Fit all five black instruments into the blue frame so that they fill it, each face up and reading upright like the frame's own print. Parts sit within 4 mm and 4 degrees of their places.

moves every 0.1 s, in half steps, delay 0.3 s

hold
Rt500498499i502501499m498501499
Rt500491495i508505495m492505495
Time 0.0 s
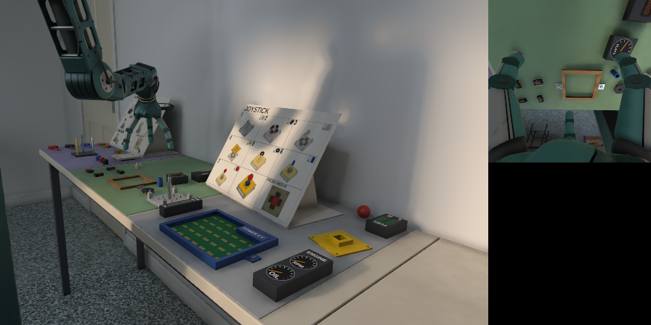C513 R419552537501600501520501402148t500416653i573542653m427542653e408500455

Rt500483489i515509490m485509490
Rt500479485i519511487m481511487
Rt500483488i515509489m485509489
Rt500492493
hold
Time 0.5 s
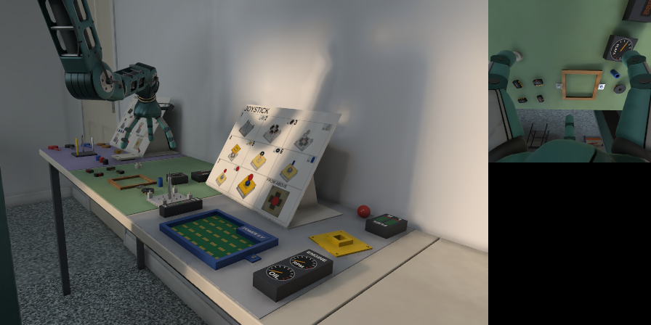C513 R419552537501600501520501402148t500403645i583548646m417548646e408500455

hold
R502498499t500504503i500500499m500500499
R506492491505494496500t500510508i494496503m506496503
R510486480510486493500t500513510i489494507m511494507
R514478466516478488500t500511509i489494508m511494508
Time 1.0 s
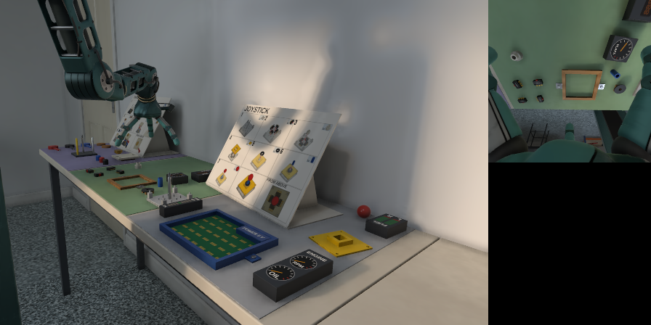C513 R419552538501600501520501402148t500391635i595555638m405555638e408500455

R519470455521472484500t500510507i490494508m510494508
R522462446524468482500t500509506i490494508m510494508
R525456441524464479500t500509505i489494507m511494507
R523454437525462476500t500508503i489493504m511493504
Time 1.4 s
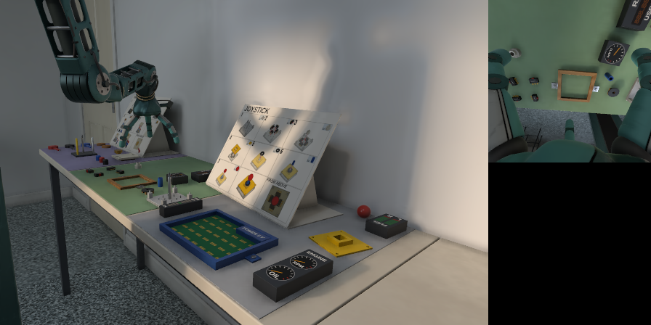C513 R421549534505600508529506404148t500404645i586549643m414549643e407503449

R523454437522460476500t500508501i489493502m511493502
R521454436518460474500t500506501i491495501m509495501
R519452435517460472500t500504500i490494500m510494500
R516454435515460471500t500505500i490494500m510494500
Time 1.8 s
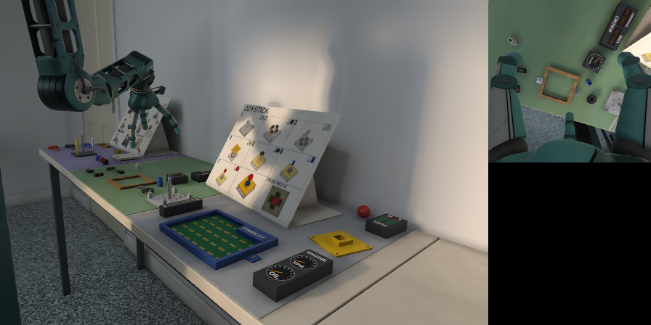C513 R425540522516595529554516417148t500415652i573542652m427542652e404506431

R514454436514460472500t500508500i490494500m510494500
R512460443511464474500t500510500i489494500m511494500
R511466451507470477500t500509500i489494500m511494500
R508476464507480482500t500508500i490494500m510494500
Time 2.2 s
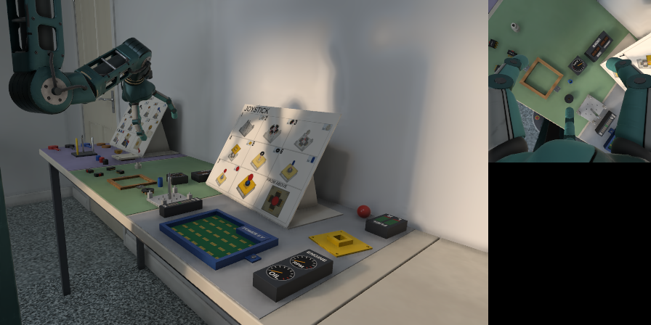C513 R429529509522586547578513439127t500423653i560535652m440535652e398506419

R505484476504486489500t500508500i496497500m504497500
R501494489t500509500i496497500m504497500
R502498499499498498500t500510500i496498500m504498500
R501500502t500510500
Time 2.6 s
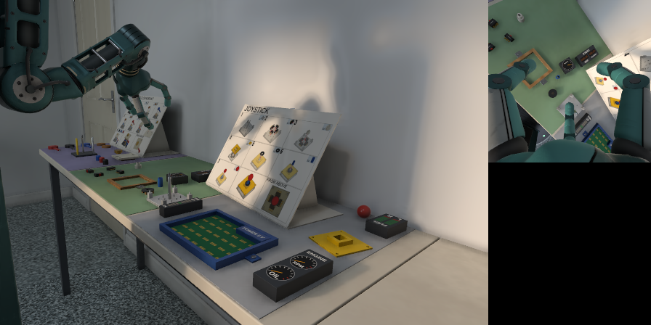C513 R431521498525577558591502459100t500434653i547527652m453527652e392505415

Rt500501500i496498500m504498500
Rt500500499i499499500m501499500
Rt500504500 B500500496
Rt500512499i487492498m513492498 B500500487
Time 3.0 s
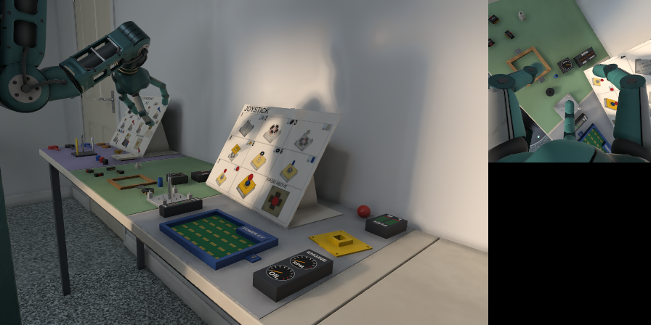C513 R431520497524577559592500462085t500446653i543525652m457525652e391505415

Rt500501500i501500500m499500500 B500500476
R502500499t500501500 B500500466
Rt500498501 B500500457
R502500499 B500500448
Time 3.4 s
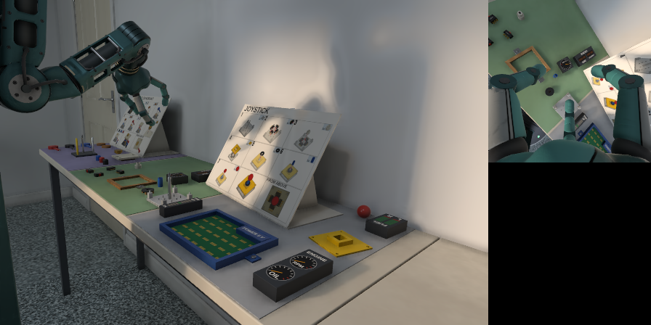C513 R433520497525577559592500460076t500452652i539523652m461523652e391505415

B500500440
Rt500500499 B500500434
B500500428
B500500424
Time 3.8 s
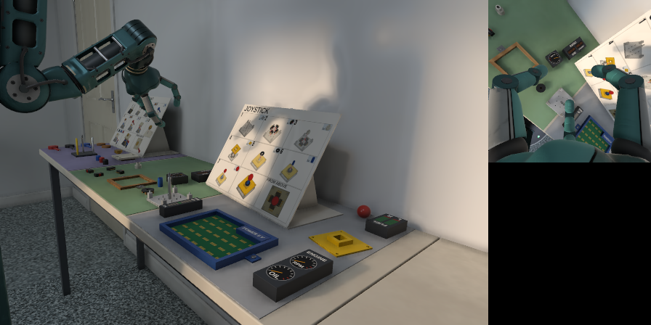C513 R443520491532577555586500450080t500452653i542524652m458524652e392505415

R502500499 B500500420
B500500419
B500500417
B500500418
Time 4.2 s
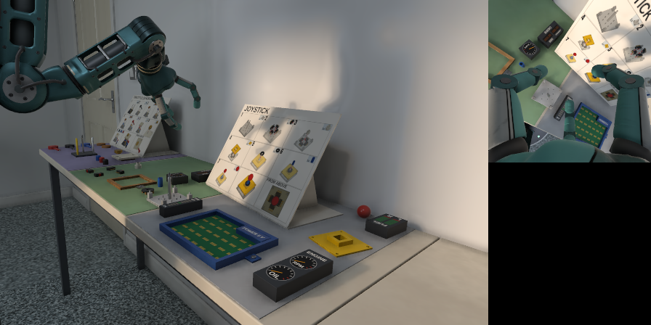C513 R459520478543577547574500433080t500452652i542524652m458524652e393505414

B500500419
B500500423
B500500428
B500500433
